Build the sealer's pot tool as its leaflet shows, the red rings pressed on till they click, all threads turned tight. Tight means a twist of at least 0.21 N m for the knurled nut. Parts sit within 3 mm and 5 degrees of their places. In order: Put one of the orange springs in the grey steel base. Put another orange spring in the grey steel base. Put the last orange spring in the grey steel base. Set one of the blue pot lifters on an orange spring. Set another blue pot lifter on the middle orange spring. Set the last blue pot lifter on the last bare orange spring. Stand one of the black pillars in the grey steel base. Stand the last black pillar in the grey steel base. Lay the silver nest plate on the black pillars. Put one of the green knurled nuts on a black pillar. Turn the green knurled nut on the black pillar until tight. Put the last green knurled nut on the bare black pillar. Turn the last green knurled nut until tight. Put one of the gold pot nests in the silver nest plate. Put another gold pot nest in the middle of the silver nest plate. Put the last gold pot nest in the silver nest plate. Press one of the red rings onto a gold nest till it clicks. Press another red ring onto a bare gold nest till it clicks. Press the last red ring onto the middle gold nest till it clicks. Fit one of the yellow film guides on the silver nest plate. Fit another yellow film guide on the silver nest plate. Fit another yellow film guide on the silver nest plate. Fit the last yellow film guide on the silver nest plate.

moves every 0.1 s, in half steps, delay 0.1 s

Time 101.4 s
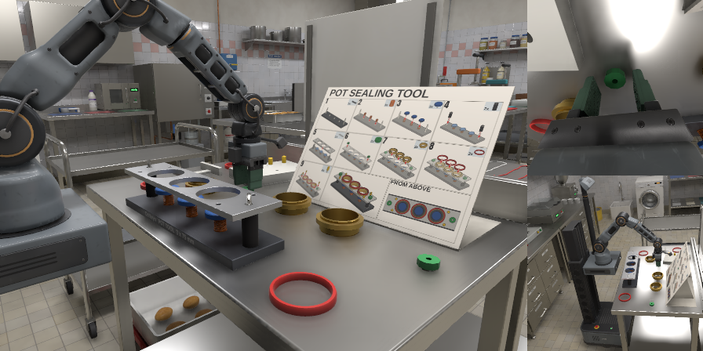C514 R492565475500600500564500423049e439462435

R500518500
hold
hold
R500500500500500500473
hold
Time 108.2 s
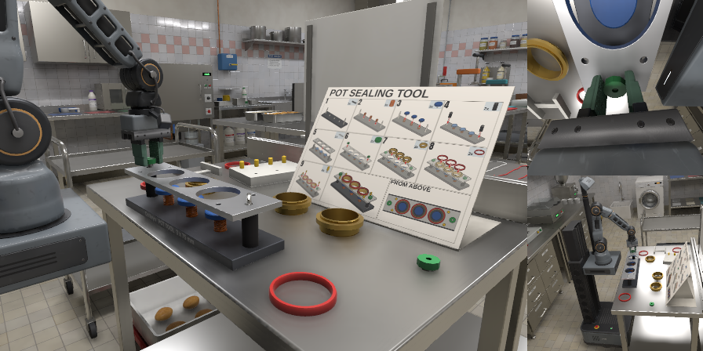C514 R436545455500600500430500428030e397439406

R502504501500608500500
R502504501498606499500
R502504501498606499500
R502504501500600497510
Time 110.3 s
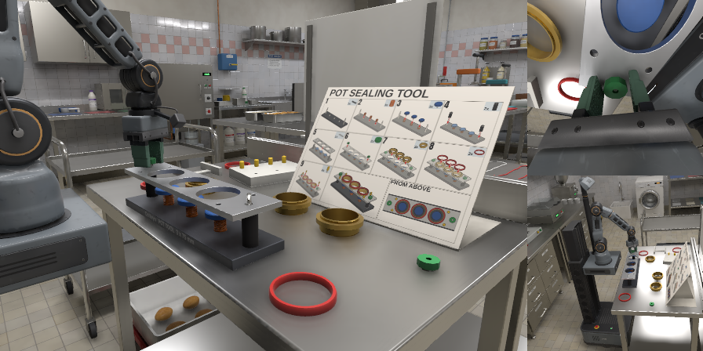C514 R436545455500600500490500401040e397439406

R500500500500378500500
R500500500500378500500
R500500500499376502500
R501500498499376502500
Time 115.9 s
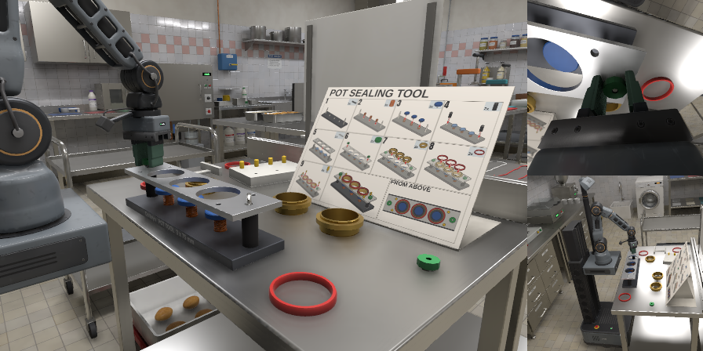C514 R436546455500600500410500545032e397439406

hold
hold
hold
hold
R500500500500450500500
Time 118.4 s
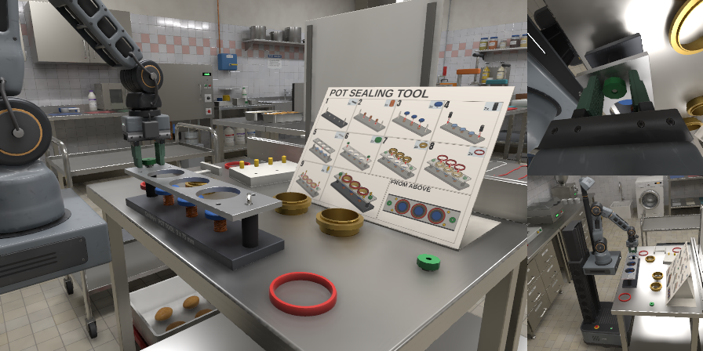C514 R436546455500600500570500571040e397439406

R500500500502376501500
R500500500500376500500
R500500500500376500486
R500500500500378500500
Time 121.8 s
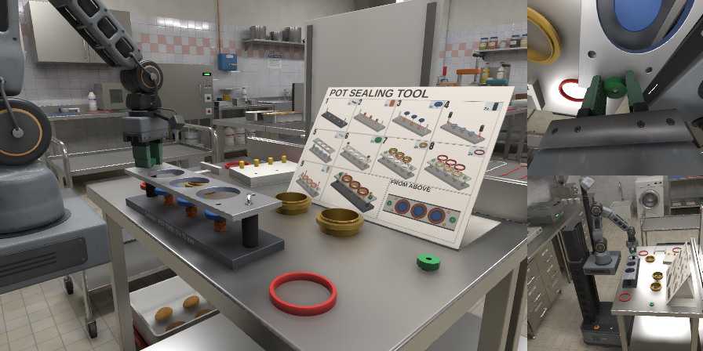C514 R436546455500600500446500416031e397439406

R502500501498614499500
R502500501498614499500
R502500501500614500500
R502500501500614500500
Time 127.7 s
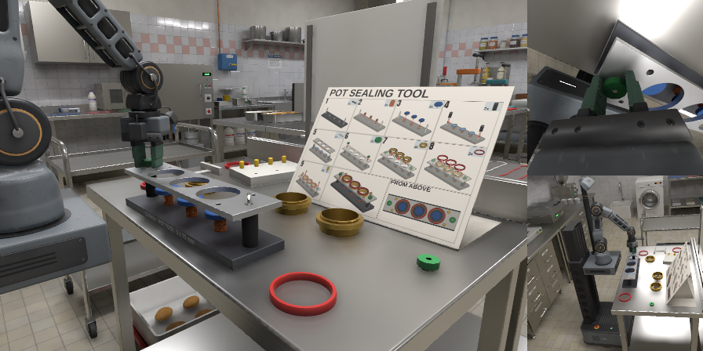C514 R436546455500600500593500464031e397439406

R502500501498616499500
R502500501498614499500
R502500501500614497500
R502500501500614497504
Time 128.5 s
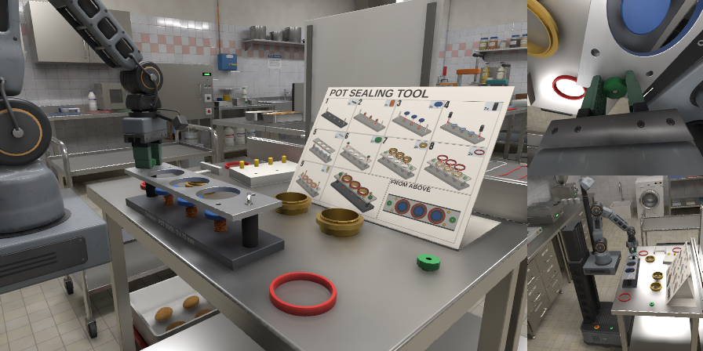C514 R436546455500600500455500411031e397439406

R502500501498614499500
R503500500500614500500
R503500500500614500500
R503500500498614499500
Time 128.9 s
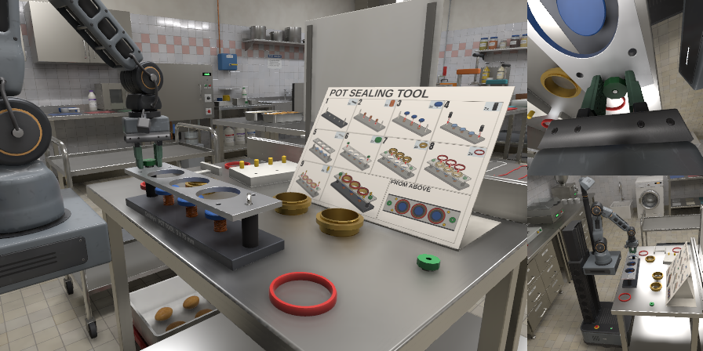C514 R436546455500600500404500474031e398439406

R500500500498614499500
R500500500498608499510
R500500500500570500508
hold
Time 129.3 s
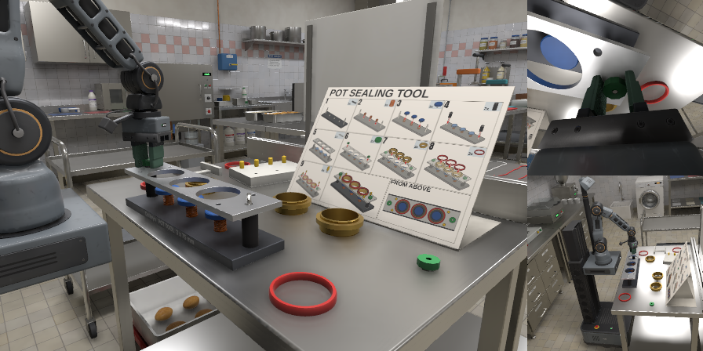C514 R436546455500600500410500543034e398439407

hold
hold
hold
hold
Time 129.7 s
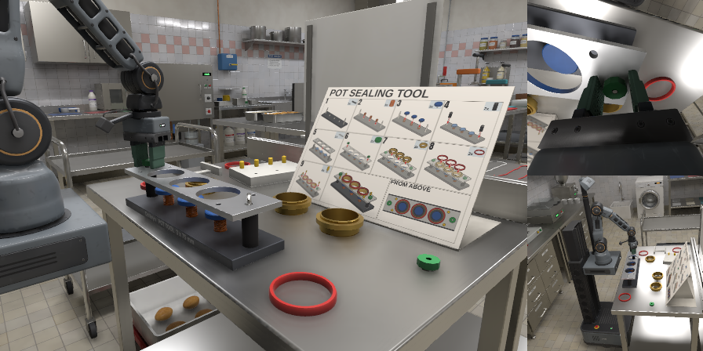C514 R436546455500600500410500544039e398439406

hold
R500500500500450500500
R500500500500400500500
R500500500500378500500
R500500500500378500500
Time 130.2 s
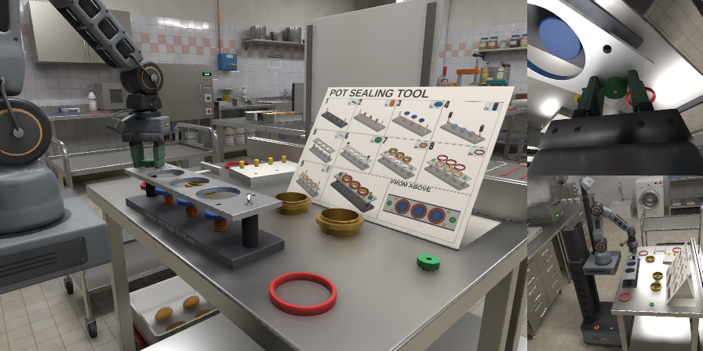C514 R436546455500600500401500488039e398439407

R500500500502378501500
R500500500502376501500
R501500498502376501500
R501500498500376500500
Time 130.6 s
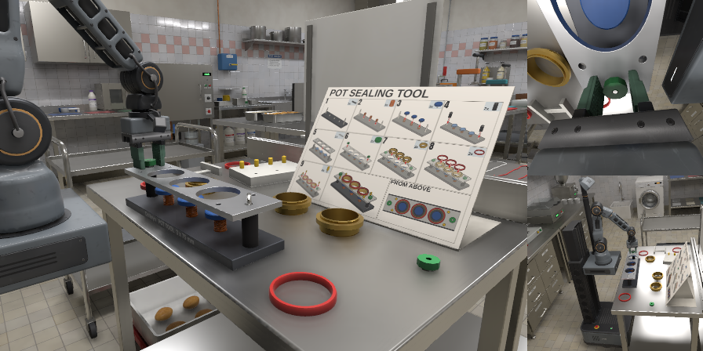C514 R436546455500600500447500415039e397439406

R502500501500378500500
R502500501500378500500
R500500500500376500500
R498500499499376502500
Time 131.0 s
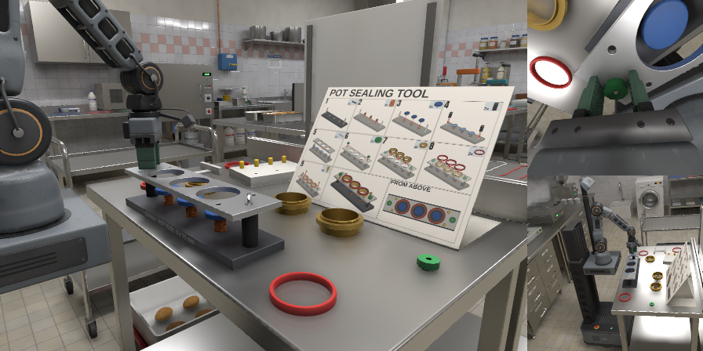C514 R437547455500600500534500406039e397439406

R500498500499376502500
R502500501502376501500
R500500500502378501500
R498500499500378500500
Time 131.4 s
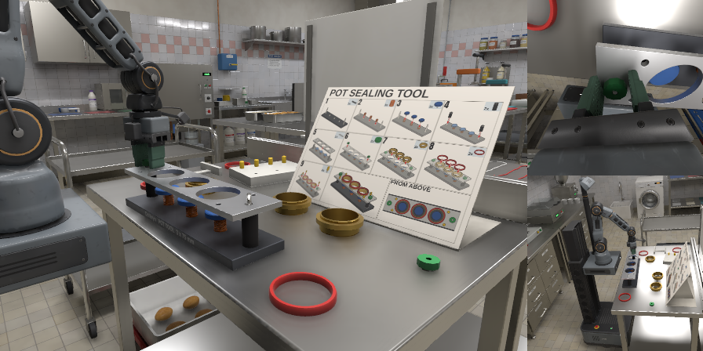C514 R436546455500600500595500468039e398439406

R500500500500376500500
R500500500500376500500
R500500500500378500500
R500500500500376500500
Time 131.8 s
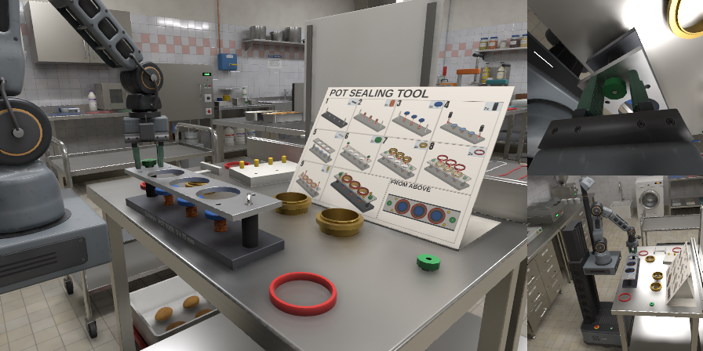C514 R436546455500600500584500554039e397439406

R500500500500376503500
R500500500500376503500
R500500500500378500500
R500500500500378500487
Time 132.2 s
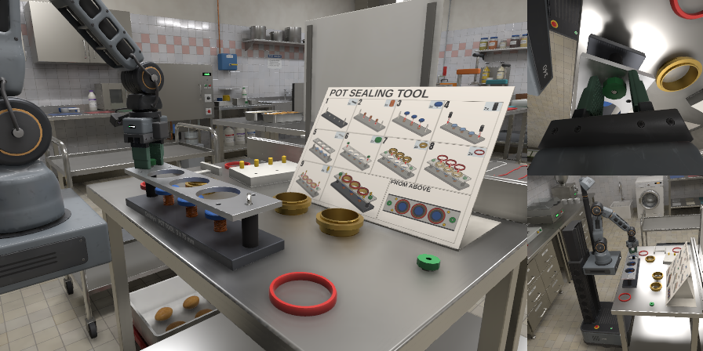C514 R436546455500600500510500599039e398439407

R500500500502376501500
R501500498502384501500
R501500498500426500500
R500500500500472500500
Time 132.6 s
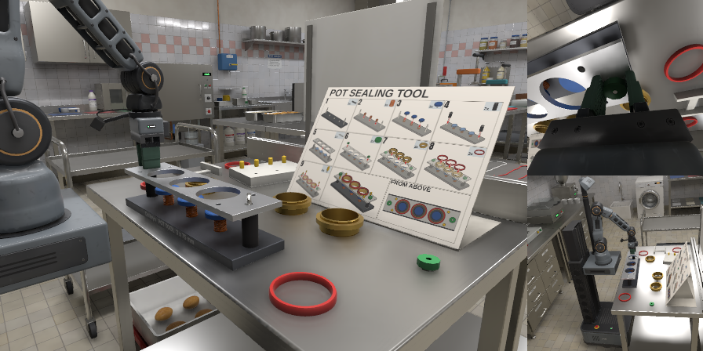C514 R436546455500600500441500581031e398439406

hold
R500500500500502500492
hold
R500500500500500500500
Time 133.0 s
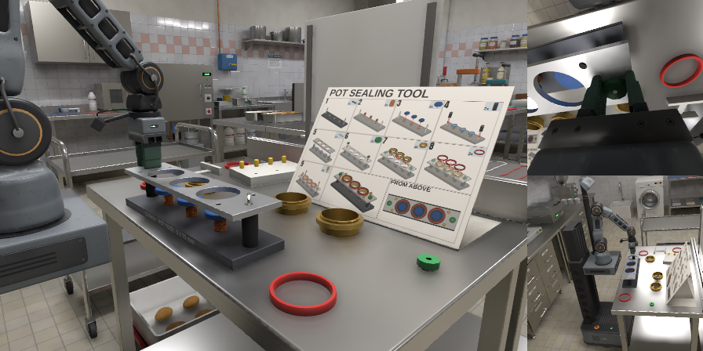C514 R436546455500600500437500578031e398439406

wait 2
R500500500500546500500
R500500500500592500500
R500500500498614499500
R500498500498614499500
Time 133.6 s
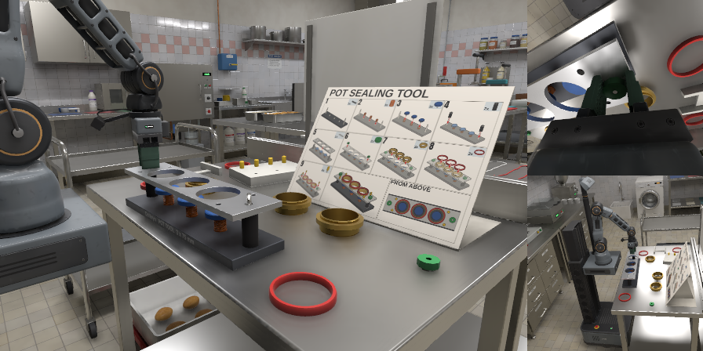C514 R436546455500600500475500597031e398439406

R500498500498614499500
R500498500498614499500
R500498500498616499500
R502498501498616499500
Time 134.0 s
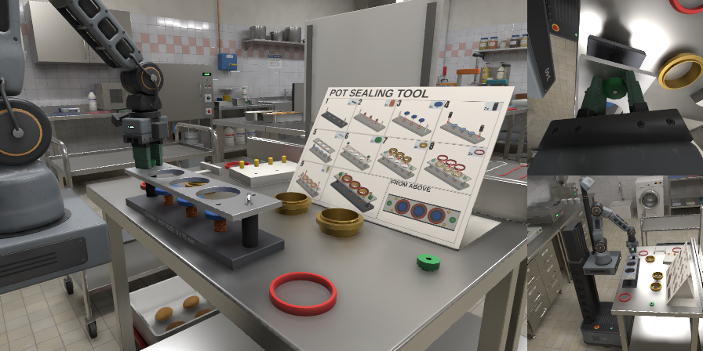C514 R436547455500600500555500583031e397439406

R502498501498614499500
R502498501500614500500
R502498501500614500500
R502498501500614500500
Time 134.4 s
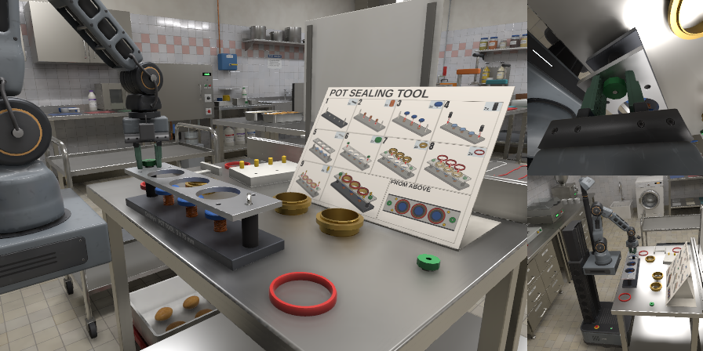C514 R436547455500600500599500515031e398439406

R502498501500614500500
R502498501500616500500
R502498501498616499500
R502498501498614499500
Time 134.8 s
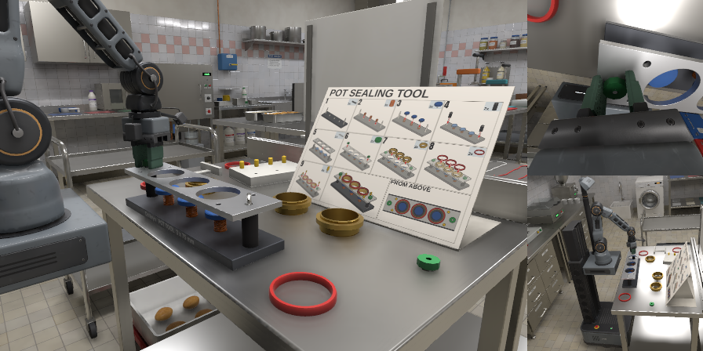C514 R436547455500600500577500437031e398439406

R502498501498614499500
R502498501498616499500
R502498501498616499500
R502498501498614499500
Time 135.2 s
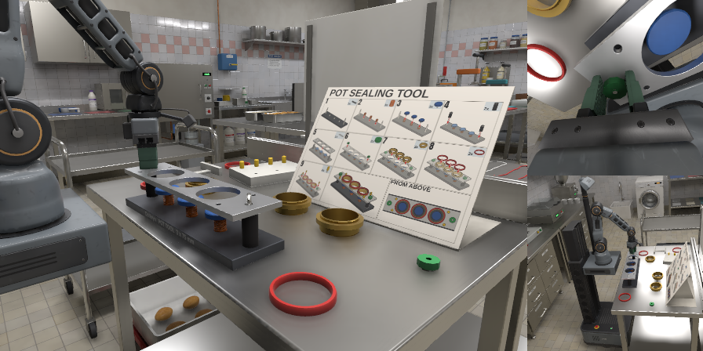C514 R436547455500600500505500400031e398439406

R502498501498614499500
R502498501498614499500
R502498501498616499500
R502498501498616499500
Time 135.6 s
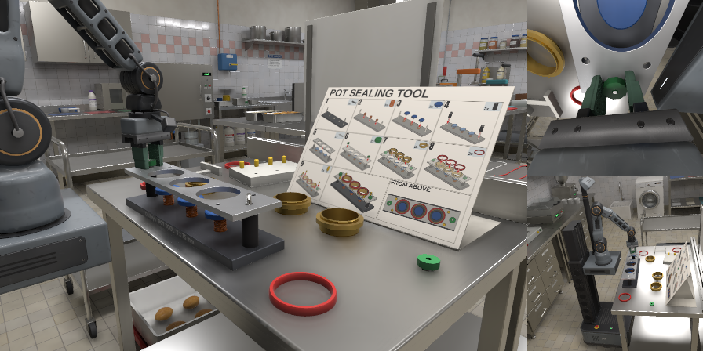C514 R436547455500600500430500429031e398439406

R502498501498616499500
R502498501498610499500
R500498500500584500500
R500498500500556500500
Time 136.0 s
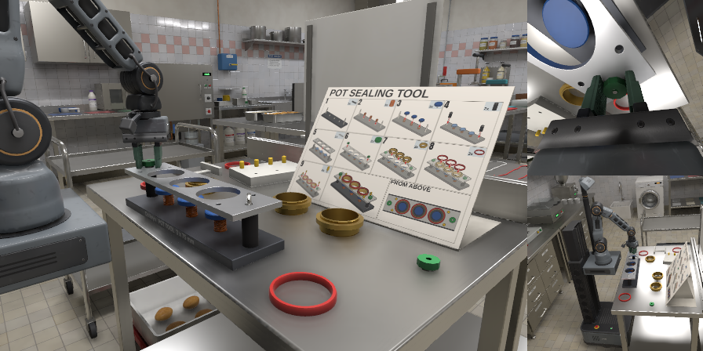C514 R436547455500600500400500493031e398439407

R500498500500542500504
R500498500500538500500
R500498500500538500500
R500498500500534500510
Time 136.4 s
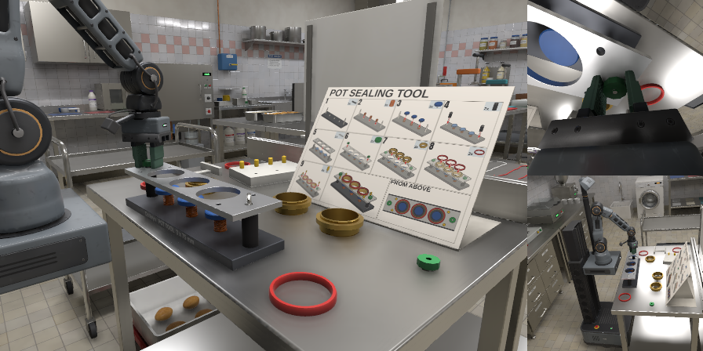C514 R436547455500600500404500529031e398439406

R500498500500522500508
hold
hold
hold
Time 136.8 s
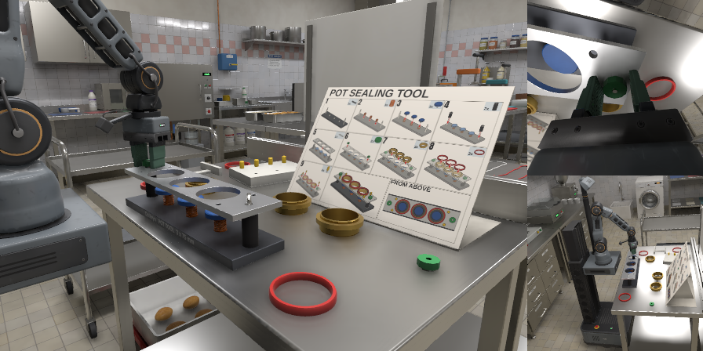C514 R436546455500600500410500544041e397439406

hold
hold
hold
R500500500500454500500
R500500500500408500500
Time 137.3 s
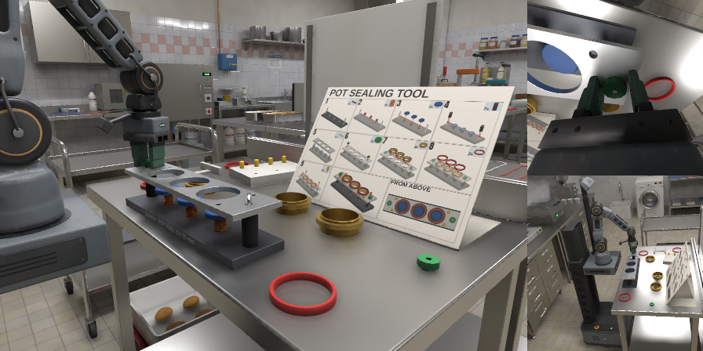C514 R436546455500600500406500533039e397439406

R500500500500386500500
R500500500500386500500
R500500500500386500500
R500500500499384502500
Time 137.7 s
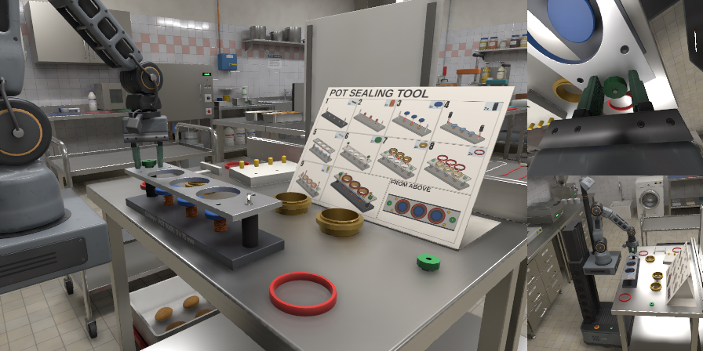C514 R436546455500600500407500463039e397439406

R500500500499384502500
R500500500502386501487
R501500498502386501500
R501500498500392500500
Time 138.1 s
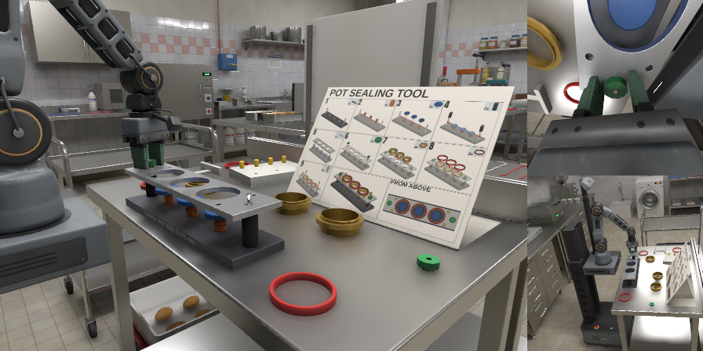C514 R436546455500600500476500403034e397439406

R502500501500432500500
R502500501500474500500
hold
R502500501500500500492
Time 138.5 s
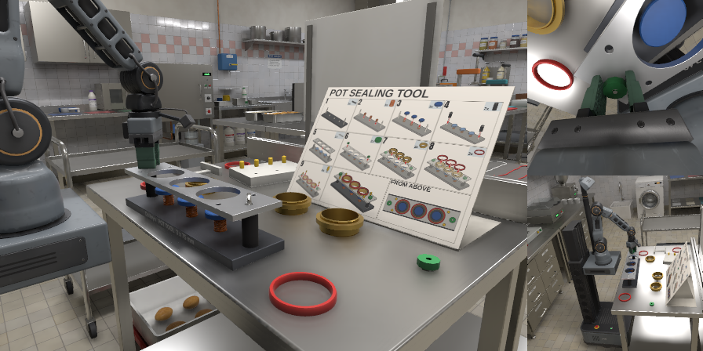C514 R436546455500600500507500400031e398439406

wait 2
R502500501500540500500
R502500501500578500500
R502500501500596500500
R502500501500598500500
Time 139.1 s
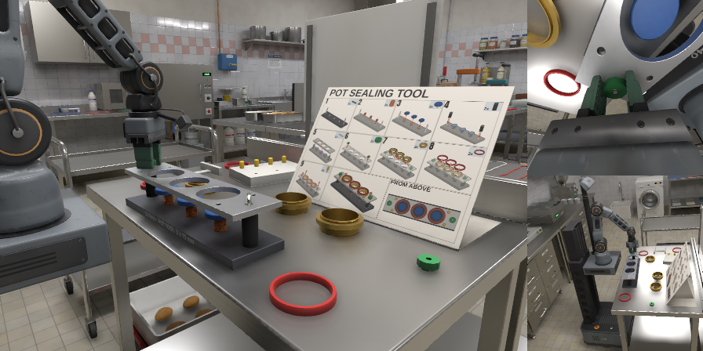C514 R436546455500600500480500402031e398439406

R502500501500598500500
R502500501498594499500
R502500501498574499500
R500500500500478500500
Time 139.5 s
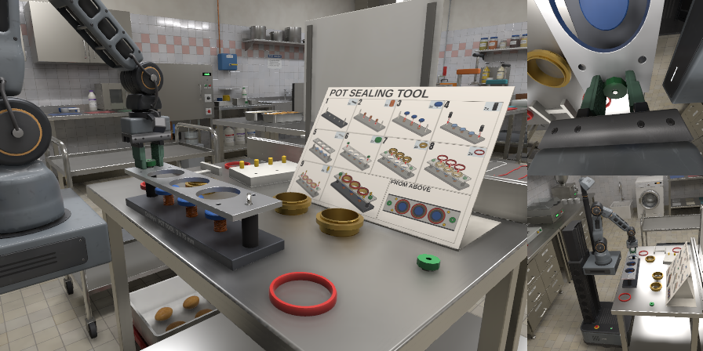C514 R436546455500600500419500441031e398439407

R500500500502450501504
hold
R500500500500500500504
hold
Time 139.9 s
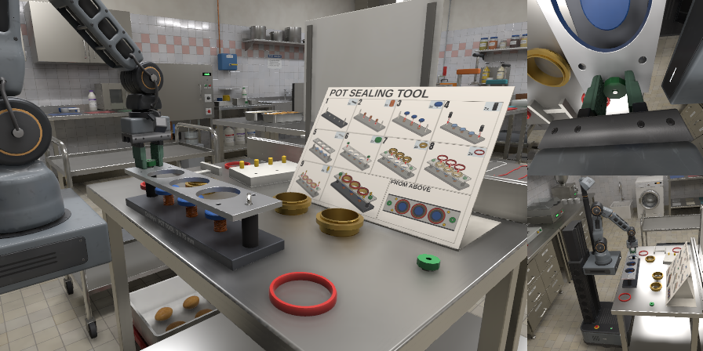C514 R436546455500600500430500429030e398439406

R500500500500508500500
R500500500500530500500
R500500500500544500500
R500500500500532500500
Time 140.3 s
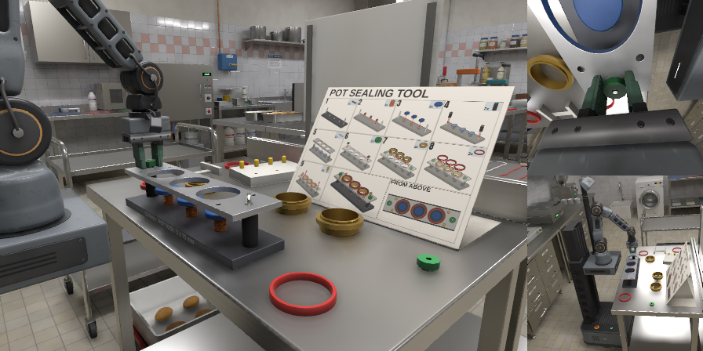C514 R436546455500600500419500442029e398439406

hold
hold
R500500500500526500500
R500500500500548500500
